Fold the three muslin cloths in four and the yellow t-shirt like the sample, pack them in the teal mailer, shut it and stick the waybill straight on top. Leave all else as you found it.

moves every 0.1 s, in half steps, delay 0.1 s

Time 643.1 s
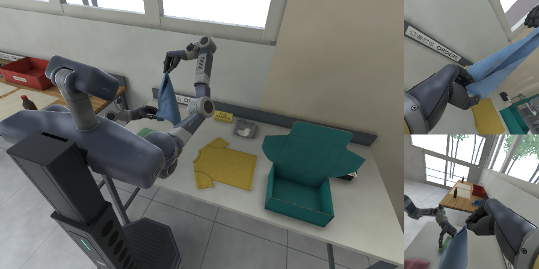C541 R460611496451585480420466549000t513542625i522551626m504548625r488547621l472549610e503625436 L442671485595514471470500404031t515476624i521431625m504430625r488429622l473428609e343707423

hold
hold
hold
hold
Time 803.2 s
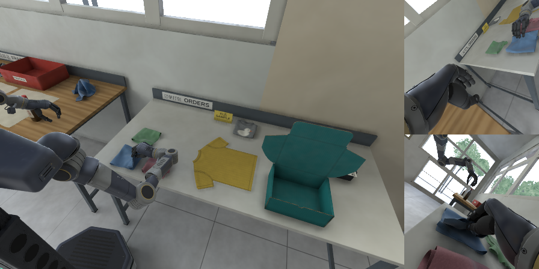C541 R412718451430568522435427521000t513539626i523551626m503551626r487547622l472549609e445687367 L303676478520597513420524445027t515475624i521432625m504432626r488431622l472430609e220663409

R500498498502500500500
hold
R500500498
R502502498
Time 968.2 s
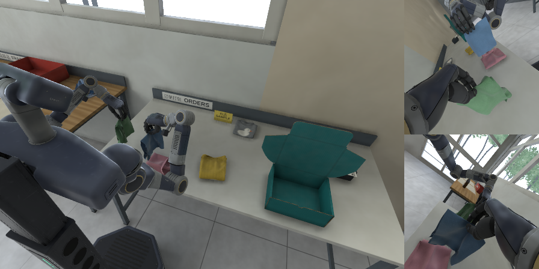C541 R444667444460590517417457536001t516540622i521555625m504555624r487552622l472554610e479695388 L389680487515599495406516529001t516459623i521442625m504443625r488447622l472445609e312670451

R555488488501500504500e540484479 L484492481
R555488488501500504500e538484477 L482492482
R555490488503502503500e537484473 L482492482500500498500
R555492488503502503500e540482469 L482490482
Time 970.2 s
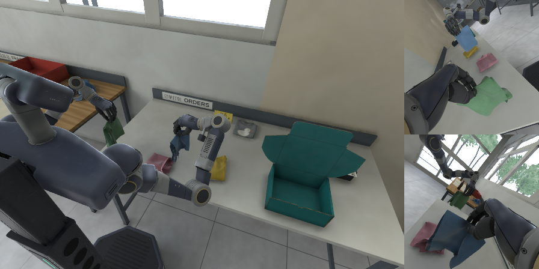C541 R478662438454586521421449535001t516540622i521555625m504555624r487552622l472554610e503682368 L380676477517598495406518529001t516459623i521442625m504443625r488447622l472445609e306673443

B499480500
B499475500
R503498495 B499470500
B499465499
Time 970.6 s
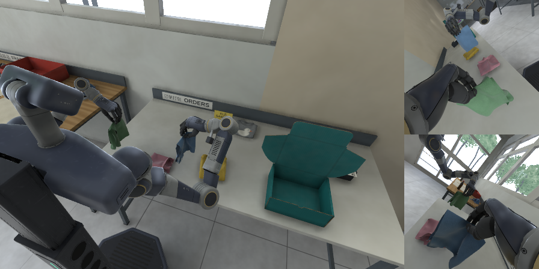C541 R486662435453586521422448535001t516540622i521555625m504555624r487552622l472554610e509682366 L388676474517598495406518529001t516459623i521442625m504443625r488447622l472445609e313673441

B499460499
B499455500
B499451500
B499447499
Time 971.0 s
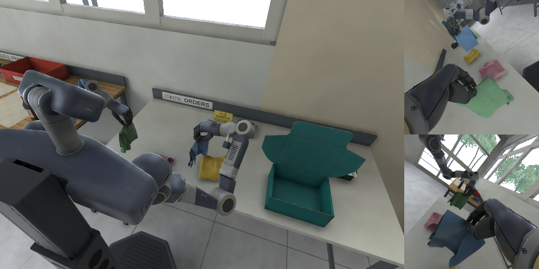C541 R506662427453586521422448536001t516540622i521555625m504555624r487552622l472554610e531682358 L408676466517598495406518529001t516459623i521442625m504443625r488447622l472445609e334673433

B499444499
B498441499
B498437499
B498434500
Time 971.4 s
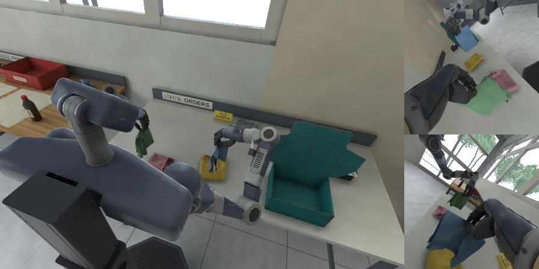C541 R531662418453586521422449536001t516540622i521555625m504555624r487552622l472554610e555682348 L433676457517598495406518530001t516459623i521442625m504443625r488447622l472445609e359673424

B499433500
B499431499
B498429499
B498428499
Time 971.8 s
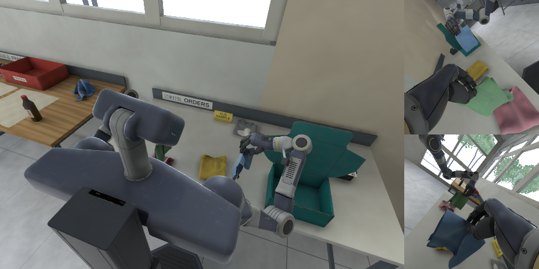C541 R556662408453586521422448536001t516540622i521555625m504555624r487552622l472554610e576682340 L458676448517598495406517530001t516459623i521442625m504443625r488447622l472445609e380673416

B498428499
B498428499
B498428499
B498429499
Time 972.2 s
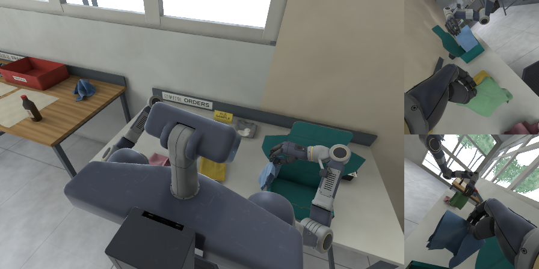C541 R586662396453586521422448536001t516540622i521555625m504555624r487552622l472554610e606682328 L488676436516598495406517530001t516459623i521442625m504443625r488447622l472445609e410673405

B498430500
B498431500
B499433499
B499436499
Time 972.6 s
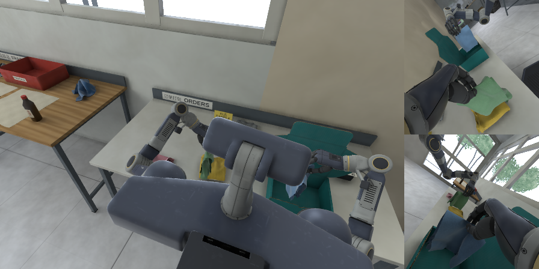C541 R619662384453586521422448536001t516540622i521555625m504555624r487552622l472554610e642682314 L521676424516598495406517530001t516459623i521442625m504443625r488447622l472445609e446673391

B498438499
B498441500
B499445500
B499449499
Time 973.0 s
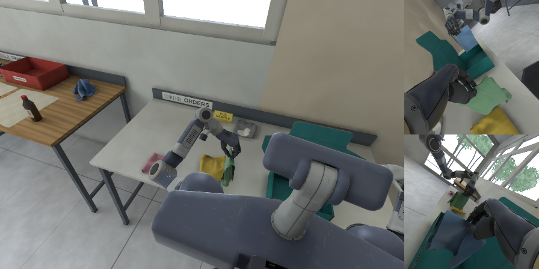C541 R640662375453586522423448536001t516540622i521555625m504555624r487552622l472554610e661682307 L543676415516599495406517530001t516459623i521442625m504443625r488447622l472445609e465673384

B499453499
B499457500
B499461500
B499466499
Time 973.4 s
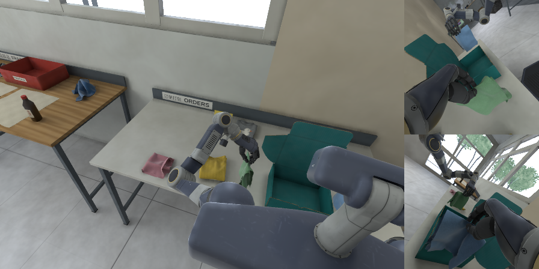C541 R660662368453586522423448536001t516540622i521555625m504555624r487552622l472554610e680682299 L562676408516599494406517530001t516459623i521442625m504443625r488447622l472445609e485673377

B499472499
B499477500
B500482500
B500487500
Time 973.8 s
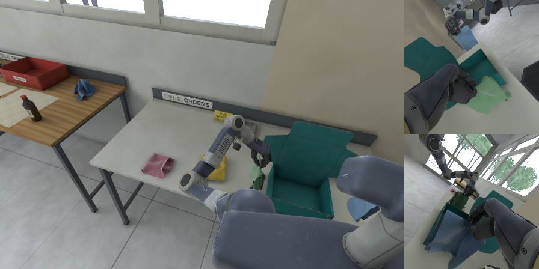C541 R671662363453586522423448537001t516540622i521555625m504555624r487552622l472554610e694682293 L574676404516599495406517531001t516459623i521442625m504443625r488447622l472445609e499673371

B500493500
hold
hold
hold
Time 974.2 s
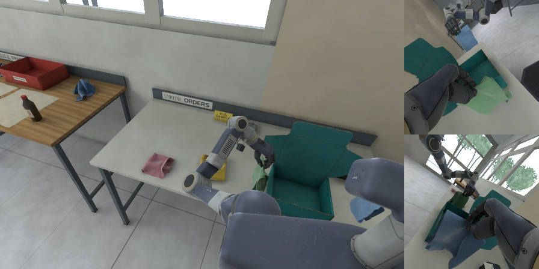C541 R673662362453586522423448537001t516540622i521555625m504555624r487552622l472554610e696682293 L576676403516599494406517531001t516459623i521442625m504443625r488447622l472445609e500673371

hold
hold
hold
hold
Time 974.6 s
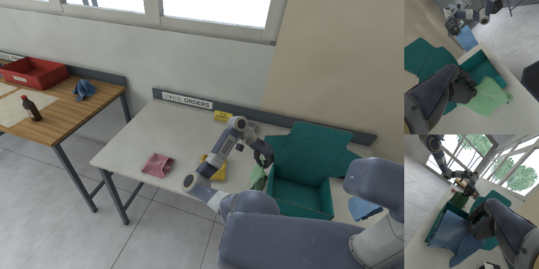C541 R673662362453586522423448537001t516540622i521555625m504555624r487552622l472554610e696682293 L575676403516598494406517531001t516459623i521442625m504443625r488447622l472445609e500673371

hold
hold
hold
hold
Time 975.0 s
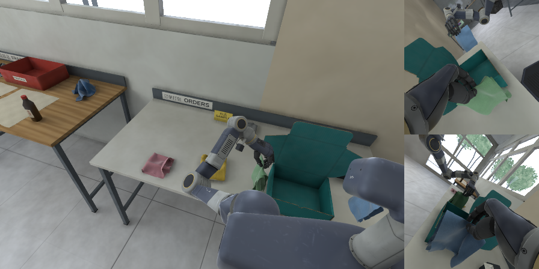C541 R673662362453586522423448537001t516540622i521555625m504555624r487552622l472554610e696682293 L575676403516598494406517531001t516459623i521442625m504443625r488447622l472445609e500673371

hold
hold
hold
hold
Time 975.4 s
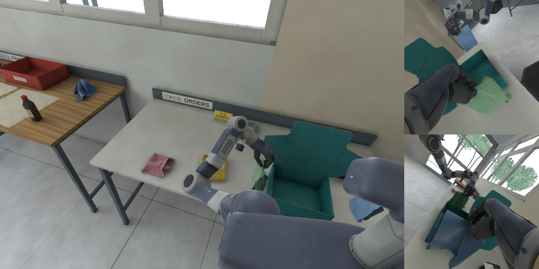C541 R673662362453586522423448537001t516540622i521555625m504555624r487552622l472554610e696682293 L575676403516598494406517531001t516459623i521442625m504443625r488447622l472445609e500673371

hold
hold
hold
hold
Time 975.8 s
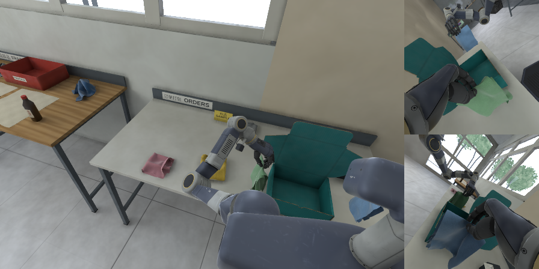C541 R673662362453586522423448537001t516540622i521555625m504555624r487552622l472554610e696682293 L575676403516598494406517531001t516459623i521442625m504443625r488447622l472445609e500673371

hold
hold
hold
hold
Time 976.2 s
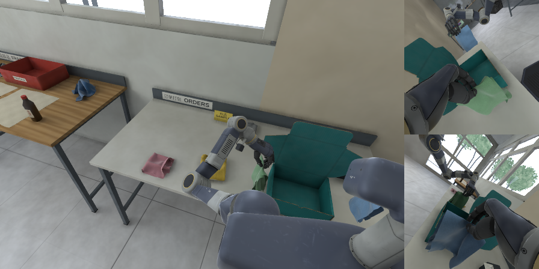C541 R673662362453586522423448537001t516540622i521555625m504555624r487552622l472554610e696682293 L575676403516598494406517531001t516459623i521442625m504443625r488447622l472445609e500673371

hold
hold
hold
hold
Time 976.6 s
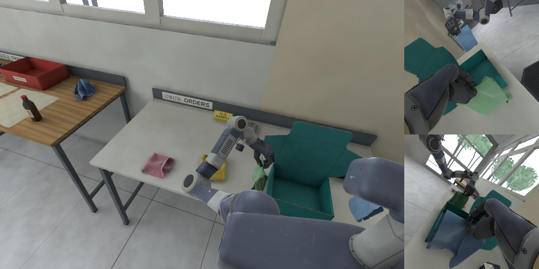C541 R673662362453586522423448537001t516540622i521555625m504555624r487552622l472554610e696682293 L575676403516598494406517531001t516459623i521442625m504443625r488447622l472445609e500673371

hold
hold
hold
hold
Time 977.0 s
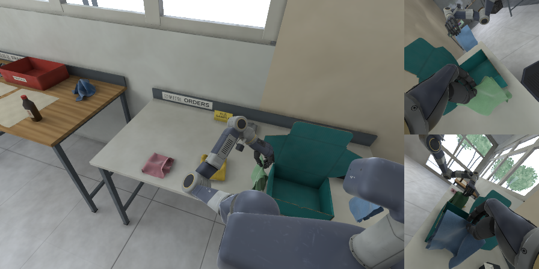C541 R673662362453586522423448537001t516540622i521555625m504555624r487552622l472554610e696682293 L575676403516598494406517531001t516459623i521442625m504443625r488447622l472445609e500673371

hold
hold
hold
hold
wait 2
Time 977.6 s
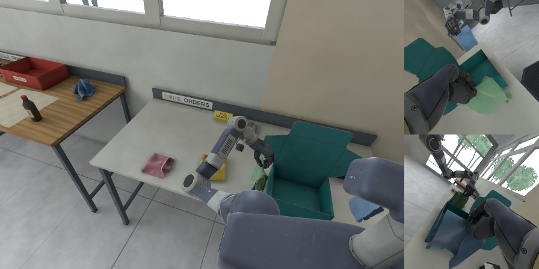C541 R673662362453586522423448537001t516540622i521555625m504555624r487552622l472554610e696682293 L575676403516598494406517531001t516459623i521442625m504443625r488447622l472445609e500673371

hold
R500500498 L502504502
Re507492494 L506508507500500502500
R500502500500500498500 L510514510501500506500
R500504500e510488492 L515518513503500505500
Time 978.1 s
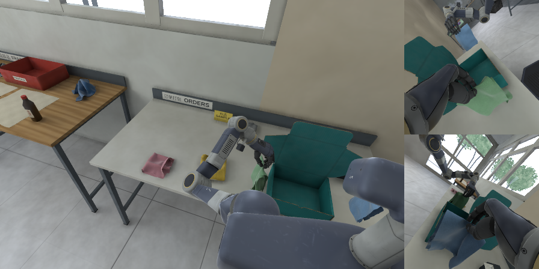C541 R673663363454586521422449537001t516540622i521555625m504555624r487552622l472554610e697681292 L577678405514599495406515531001t516459623i521442625m504443625r488447622l472445609e502672372

R498504502500498498500 L518522517503502505500
R500504500 L522522516504502507500
R500504500499500496500 L523522511504500507500
R500504500499500496500 L524520507504500507500
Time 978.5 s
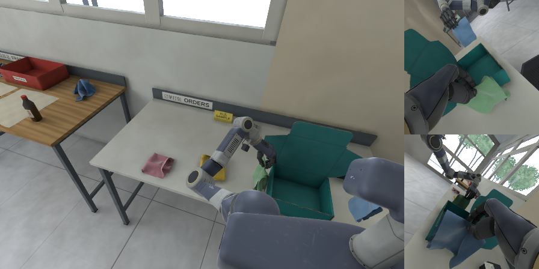C541 R673664363455587521421451537001t516540622i521555625m504555624r487552622l472554610e698680291 L581683409509600497406510532001t516459623i521442625m504443625r488447622l472445609e505672374

R498504500499500496500 L525516503502500510500
R498506502 L526512498502500510500
R500504502500498498500 L530510496502500510500
R500504502497498497500 L535508492503500512500
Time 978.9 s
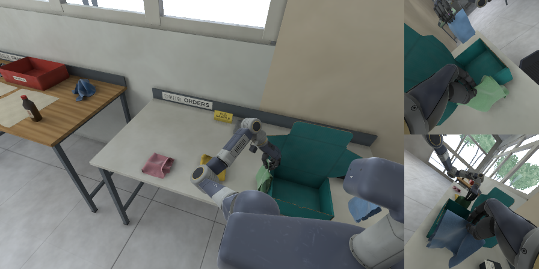C541 R673665364457588520420452536001t516540622i521555625m504555624r487552622l472554610e698680291 L587686409502600498405502532001t516459623i521442625m504443625r488447622l472445609e510670378

R500504502 L537508492503500512500
R500506500500500498500 L539510489503500512500e527482519
R498506500500500498500 L536510488503500512500
R498504500499500496500 L536508486502500510500
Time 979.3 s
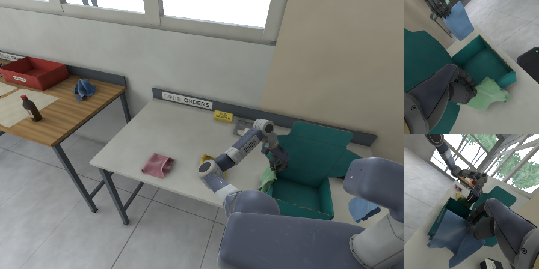C541 R674667364458589518419454537001t516540622i521555625m504555624r487552622l472554610e698680292 L594688407493600500405494532001t516459623i521442625m504443625r488447622l472445609e514667381

R498504502499498496500e506492501 L534510486502500510500
R498504502e509488496 L532512487503500512500
R500504500500500498500e509488494 L532514487502500510500
R500504500499500496500e509488494 L532514487502500510500
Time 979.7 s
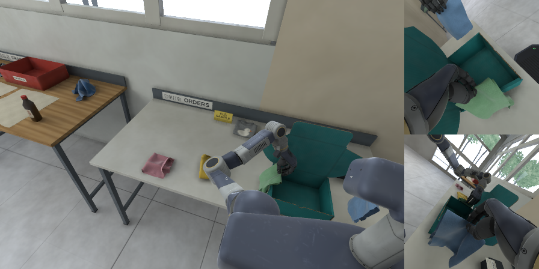C541 R674668365460590517418456536001t516540622i521555625m504555624r487552622l472554610e699678291 L603692405484599501406485532001t516459623i521442625m504443625r488447622l472445609e523664384

R498504500499500496500 L532514485502500510500
R498504502 L530514487502500510500
R498504502500498498500 L530518487502500510500
R498504502499498496500 L530518487504500509500
